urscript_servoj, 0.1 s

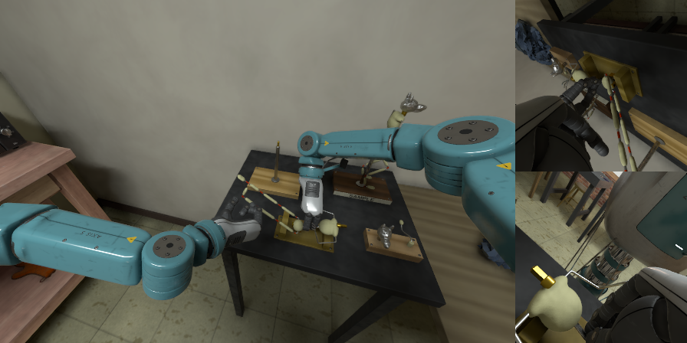R joints 100 23 -120 65 -44 91 51, 459 -191 912, -5 -4 -100, -94 34 3, 0, tips 15 45 124, 21 54 126, 4 52 125. L joints 88 31 -107 133 -2 -60 -9, 460 -9 1017, 98 -10 -19, 16 93 33, 16, tips 15 -25 125, 15 -68 125, 6 -43 74. Torso joints 312. Base. Head -6 40. Camera 150 -9 1378, 76 -8 -64, -10 -99 0
servoj([1.7463, 0.4084, -2.1024, 1.1323, -0.7622, 1.5841, 0.8910]) # right
rq_move(255) # right
set_thumb([0.015, 0.045, 0.124]) # right
set_index([0.021, 0.054, 0.126]) # right
set_middle([0.004, 0.052, 0.125]) # right
servoj([1.5385, 0.5437, -1.8632, 2.3153, -0.0425, -1.0422, -0.1606]) # left
rq_move(214) # left
set_thumb([0.015, -0.025, 0.125]) # left
set_index([0.015, -0.068, 0.125]) # left
set_middle([0.006, -0.043, 0.074]) # left
set_torso([0.312])
set_base([0.000, 0.000, 0.0000])
set_head([-0.1050, 0.6966])

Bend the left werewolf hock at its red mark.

servoj([1.7331, 0.4036, -2.1060, 1.1219, -0.7654, 1.5799, 0.8832]) # right
set_thumb([0.016, 0.050, 0.122]) # right
set_index([0.021, 0.048, 0.124]) # right
set_middle([0.004, 0.051, 0.125]) # right
servoj([1.4658, 0.6101, -1.8278, 2.3005, -0.1559, -0.9150, -0.0316]) # left
set_thumb([0.015, -0.026, 0.125]) # left
set_head([-0.1023, 0.6956])
